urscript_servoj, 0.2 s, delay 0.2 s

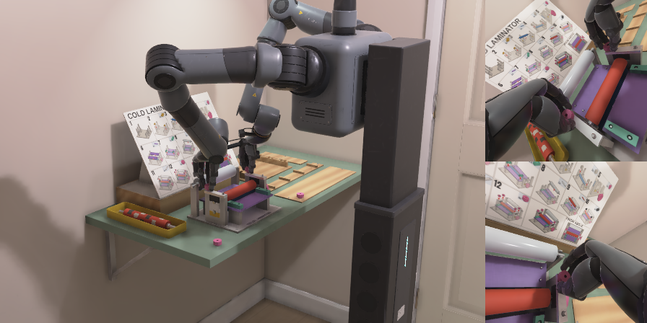R joints 110 26 -134 111 -122 56 -29, 445 -122 123, 0 0 -100, 87 -49 0, 20, tips 17 28 123, 25 66 124, 6 64 124, -13 40 67. L joints 81 61 -127 123 -2 -38 108, 445 87 124, 0 0 -100, -87 49 0, 18, tips 17 -29 124, 25 -64 125, 6 -65 125, -13 -40 66. Torso joints 758. Base. Camera -739 1518 799, 56 -77 -31, -80 -59 0
servoj([1.9134, 0.4611, -2.3461, 1.9394, -2.1298, 0.9852, -0.5149]) # right
rq_move(201) # right
set_thumb([0.017, 0.028, 0.123]) # right
set_index([0.025, 0.066, 0.124]) # right
set_middle([0.006, 0.064, 0.124]) # right
set_ring([-0.013, 0.040, 0.067]) # right
servoj([1.4094, 1.0689, -2.2143, 2.1485, -0.0288, -0.6671, 1.8825]) # left
rq_move(206) # left
set_thumb([0.017, -0.029, 0.124]) # left
set_index([0.025, -0.064, 0.125]) # left
set_middle([0.006, -0.065, 0.125]) # left
set_ring([-0.013, -0.040, 0.066]) # left
set_torso([0.758])
set_base([0.000, 0.000, 0.0000])

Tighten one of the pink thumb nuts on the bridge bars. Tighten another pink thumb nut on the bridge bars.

servoj([1.8731, 0.4603, -2.3029, 1.8549, -1.9610, 1.0641, -0.4843]) # right
rq_move(253) # right
set_thumb([0.020, 0.055, 0.113]) # right
set_index([0.024, 0.051, 0.120]) # right
set_middle([0.006, 0.051, 0.119]) # right
set_ring([-0.013, 0.040, 0.064]) # right
servoj([1.4325, 1.0913, -2.2299, 2.0831, -0.0940, -0.4385, 1.7557]) # left
rq_move(255) # left
set_thumb([0.022, -0.067, 0.107]) # left
set_index([0.024, -0.046, 0.117]) # left
set_middle([0.006, -0.045, 0.115]) # left
set_ring([-0.013, -0.040, 0.061]) # left
set_base([0.000, 0.000, -0.0002])
